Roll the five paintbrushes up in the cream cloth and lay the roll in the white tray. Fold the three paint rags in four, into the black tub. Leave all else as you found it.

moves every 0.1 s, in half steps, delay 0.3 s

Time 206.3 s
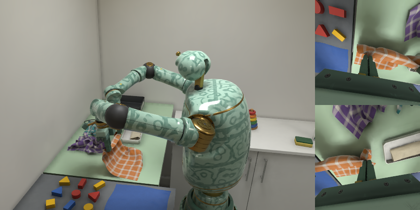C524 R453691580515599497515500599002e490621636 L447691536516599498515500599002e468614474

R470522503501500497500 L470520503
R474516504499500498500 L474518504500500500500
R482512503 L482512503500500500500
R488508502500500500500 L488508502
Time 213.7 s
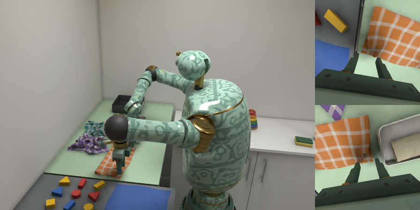C524 R471710585500600500514500599044e495628648 L462710526500600500515500599050e469619463

L502498499
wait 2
R498498492 L501496496
R491498486500502500500 L503492491
R485498478 L503488484
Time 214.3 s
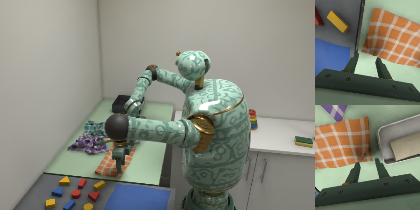C524 R471708585500600500514500599044e495627648 L462709526500600500515500599050e470618462

R480498471501502502503 L504486480
R476498464501502502500 L504482474
R472496458500504500500 L506478467500500500497e518478471
R469496453500504500500 L506476465e521476468
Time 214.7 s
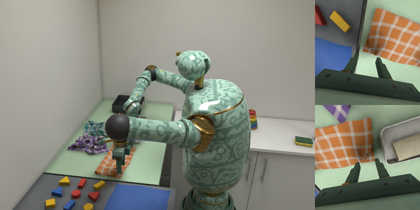C524 R469708581500600500515500599044e492628643 L462707524500600500515500599050e471617459

R469498453500504500500 L506476467e521484466
R469498453 L507476468
R469496455499504503503 L506476467
R469498455 L506476467
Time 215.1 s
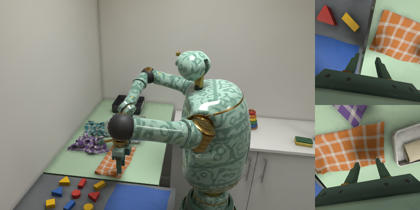C524 R464708574500600500518500598047e489628637 L463703518500600500515500599047e474614454

R470502459501504502500 L508476466e525500459
R477514465 L505476463e526508456
R485526473 L507476462e529504457
R493534483 L508476466
